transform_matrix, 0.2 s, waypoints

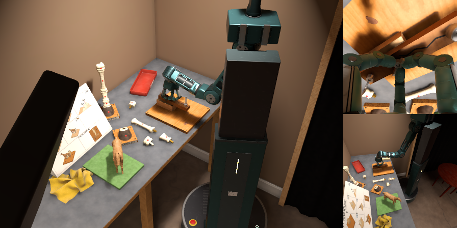R 317 351 883, 0 0 -100, -100 5 0, 10, tips 0 -17 137, 11 6 136, -10 6 137. Base. Camera -1416 223 2252, 76 6 -65, 7 -100 0
matrix: -0.055 -0.999 0.001 0.317 -0.999 0.055 -0.002 0.351 0.002 -0.001 -1.000 0.883; gripper: 0.010; thumb: 0.000 -0.017 0.137; index: 0.011 0.006 0.136; middle: -0.010 0.006 0.137
base: 0.000 0.000 0.000

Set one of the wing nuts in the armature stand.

matrix: -0.055 -0.998 0.001 0.317 -0.998 0.055 -0.002 0.351 0.002 -0.001 -1.000 0.883; gripper: 0.000; thumb: 0.000 -0.013 0.134; index: 0.007 0.003 0.134; middle: -0.006 0.004 0.134
